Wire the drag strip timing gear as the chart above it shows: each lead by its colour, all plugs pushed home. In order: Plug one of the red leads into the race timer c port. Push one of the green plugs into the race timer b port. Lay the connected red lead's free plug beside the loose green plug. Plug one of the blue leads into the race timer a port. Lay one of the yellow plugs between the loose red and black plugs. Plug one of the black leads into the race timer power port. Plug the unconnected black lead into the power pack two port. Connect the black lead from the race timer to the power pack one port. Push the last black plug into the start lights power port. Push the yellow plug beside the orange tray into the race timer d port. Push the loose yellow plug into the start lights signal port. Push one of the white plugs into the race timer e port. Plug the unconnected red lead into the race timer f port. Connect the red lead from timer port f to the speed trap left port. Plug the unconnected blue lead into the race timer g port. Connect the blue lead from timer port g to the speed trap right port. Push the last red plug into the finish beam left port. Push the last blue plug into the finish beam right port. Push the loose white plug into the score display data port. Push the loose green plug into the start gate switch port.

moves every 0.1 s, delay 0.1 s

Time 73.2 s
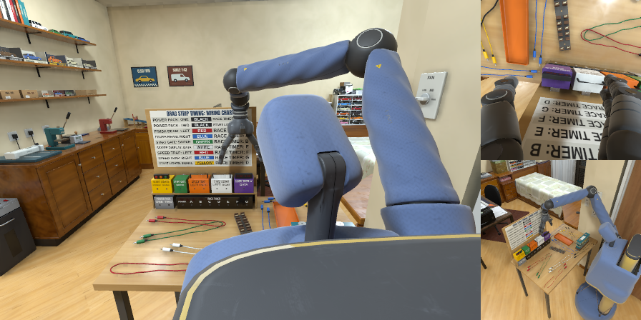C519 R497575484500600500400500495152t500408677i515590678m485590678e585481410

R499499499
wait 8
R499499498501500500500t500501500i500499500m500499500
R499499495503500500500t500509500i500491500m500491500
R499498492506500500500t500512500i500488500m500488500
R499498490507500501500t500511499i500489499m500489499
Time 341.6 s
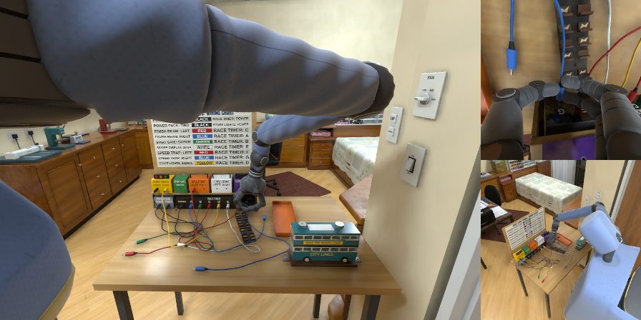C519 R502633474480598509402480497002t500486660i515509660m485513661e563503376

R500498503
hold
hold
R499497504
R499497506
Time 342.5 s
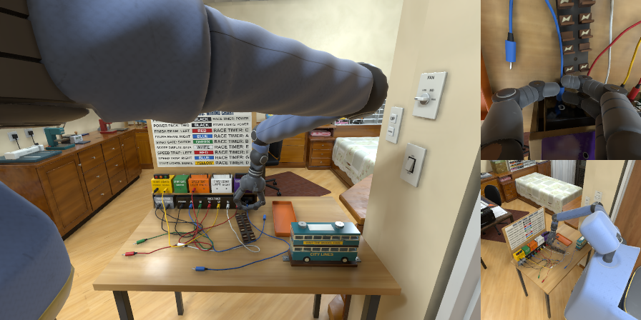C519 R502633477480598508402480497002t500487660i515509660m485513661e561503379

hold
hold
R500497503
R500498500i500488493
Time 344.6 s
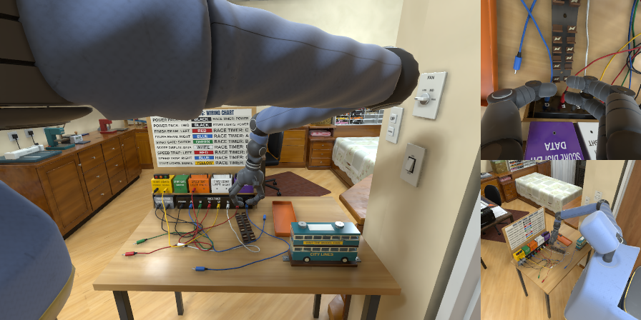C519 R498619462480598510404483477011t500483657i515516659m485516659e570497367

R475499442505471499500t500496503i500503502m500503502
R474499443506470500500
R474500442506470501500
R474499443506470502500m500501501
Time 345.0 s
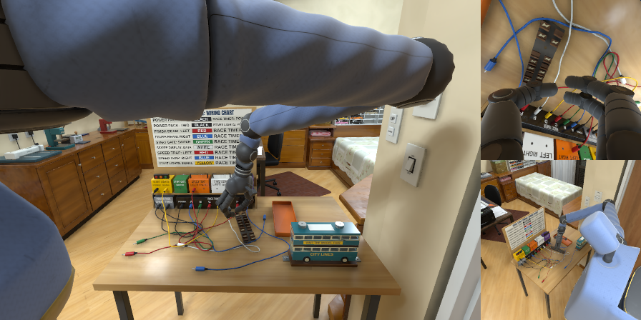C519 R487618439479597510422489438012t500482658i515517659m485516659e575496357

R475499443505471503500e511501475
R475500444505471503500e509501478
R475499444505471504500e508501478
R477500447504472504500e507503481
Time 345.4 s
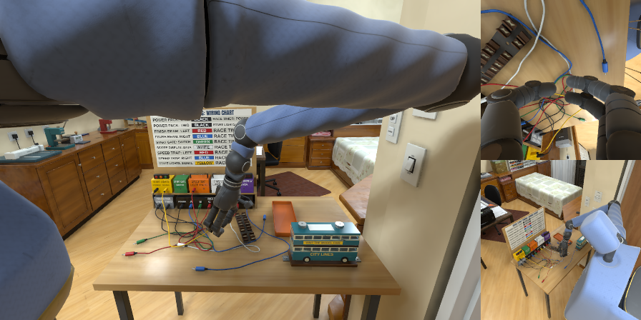C519 R476618415473596508457495410014t500481659i515518660m485518660e580496347

R480502454503475504500e506502485
R484506464502480504500
R489509475501487503500
R492512482501491502500
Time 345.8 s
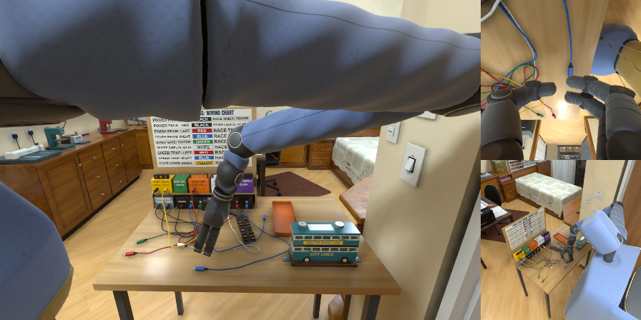C519 R467619396466594502492500400014t500481659i515518660m485518660e582497341

R495508491
R498502496
hold
hold
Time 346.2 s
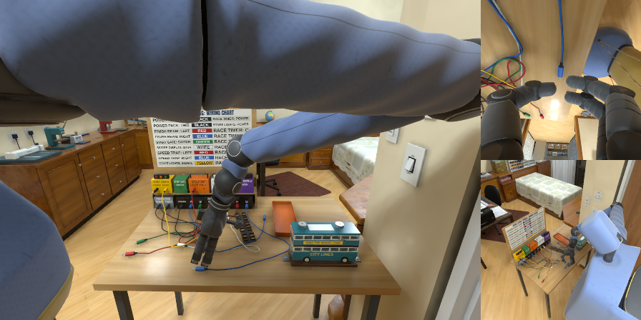C519 R465623392465594501500500400014t500481659i515518660m485518660e581499341

hold
hold
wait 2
R499502499500499497500
R499506499500499493500
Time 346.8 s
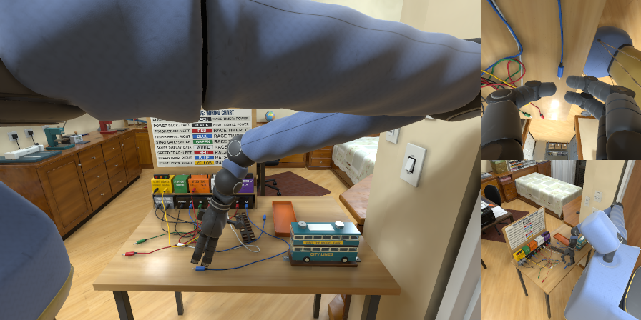C519 R465623392465594500499500400014t500481659i515518660m485518660e582499341

R499510500500499489500
R499513500500500486500
R499514500500500485500
R499513500500499487500e478505541
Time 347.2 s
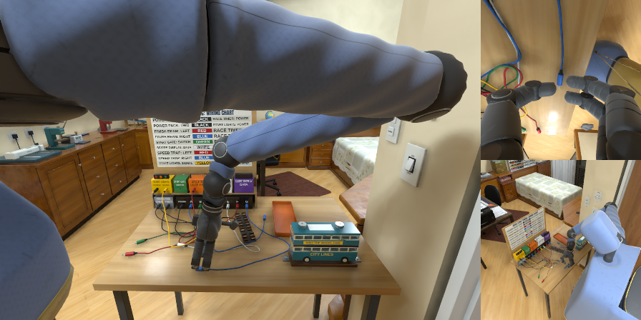C519 R466628392480598500500500400014t500481659i515518660m485518660e577501353

R500513499500499490500
R500513498501500493500
R499513498501500496500
R500511499
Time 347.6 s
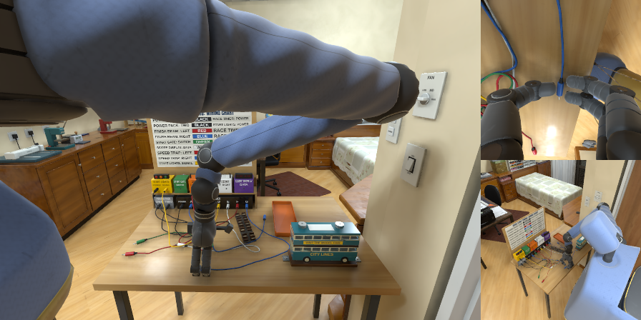C519 R466634392492600500501500400014t500481659i515518660m485518660e569504367

R499506499
R499501499
R499499499
hold
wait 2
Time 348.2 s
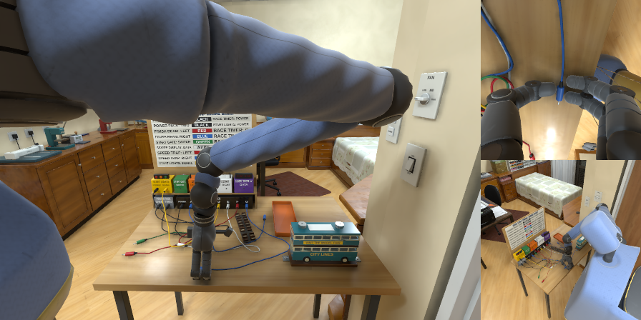C519 R466637392493600500501500400014t500481659i515518660m485518660e568506369

hold
Rt500506500i500495500m500495500
hold
Ri500495500m500495500
Rt500504500i500495500m500495500
Rt500498500i500495500m500500499
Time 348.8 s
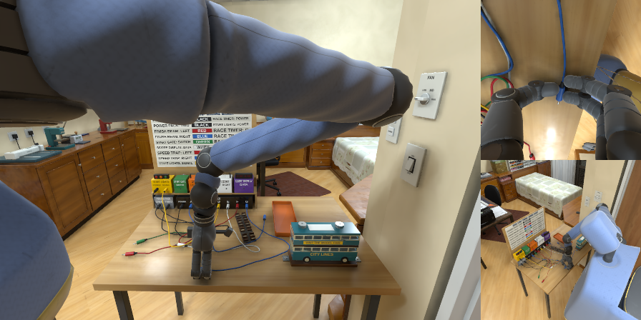C519 R466637392493600500501500400005t500486659i515513660m485514660e568506369

Ri500498500
Rt500503497i500497498m500496498
hold
hold
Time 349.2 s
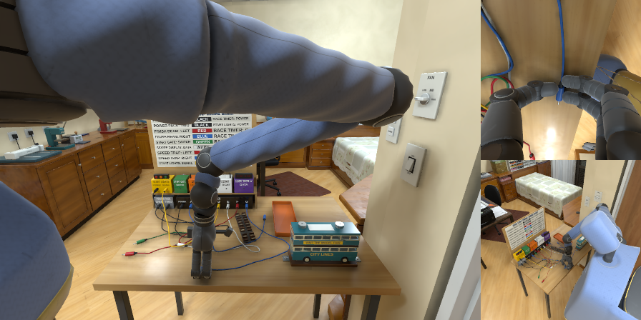C519 R466637392493600500501500400005t500485659i515510660m485513660e568506369

Rt500504498
Rt500505498i500498499m500496498
Rm500495498
Rt500506498
Rt500506497i500497498
Ri500496498m500494497
Rt500507496m500493497
hold
Rt500508495i500495497m500492496
hold
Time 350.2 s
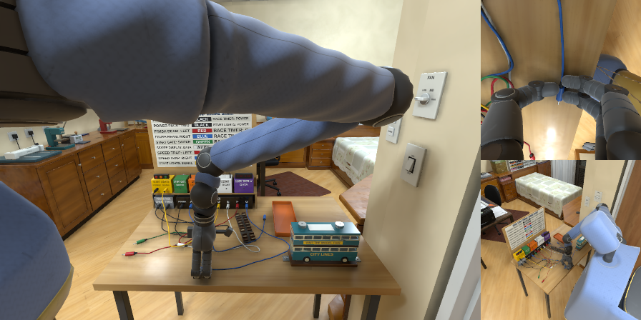C519 R466637392493600500501500400003t500486659i515510660m485513661e568506369

R499493499t500509495i500494497
R499482499m500491496
R501471502499503500500t500510494i500494496
R504463505499507500500i500493496m500490495e507481490
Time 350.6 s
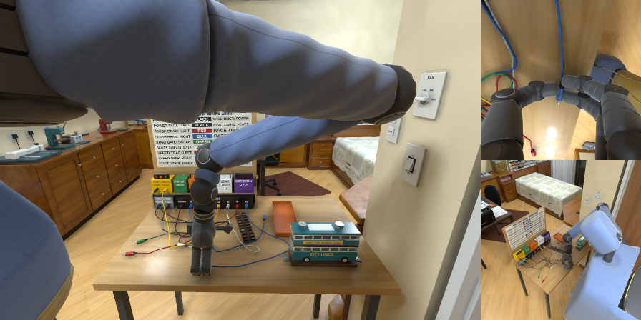C519 R466632392493600500501500400003t500486659i515510660m485513661e568505368

R508458509499510500500t500511494e510477486
R511453512498513500500t500511493i500492495m500489494e512477482
R513451514497515500500t500512493e511479481
R512450515497516500500i500491495m500488494e511479482
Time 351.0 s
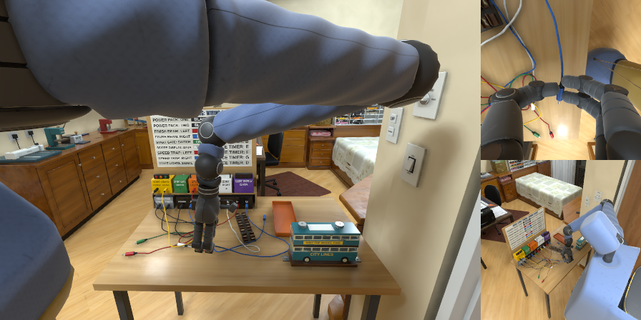C519 R471614396492600499484498401003t500486659i515510660m485513661e572496362

R510451517498516500500e509479484
R508451520498516500500
R505452524497516500500
R502454528497517501500
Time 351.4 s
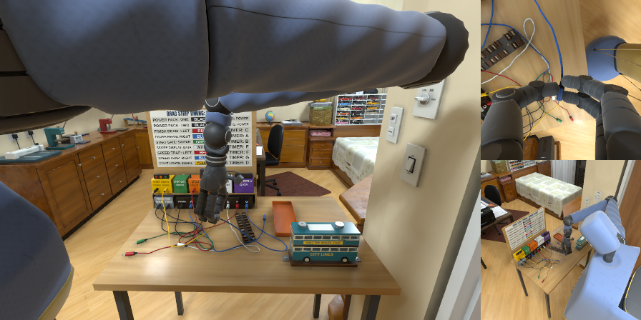C519 R476594404491600499462495408003t500486659i515510660m485513661e576487356

R498458532497517501500
R494459535498517501500e491482513
R490463537498516501500
R487466539498516501500
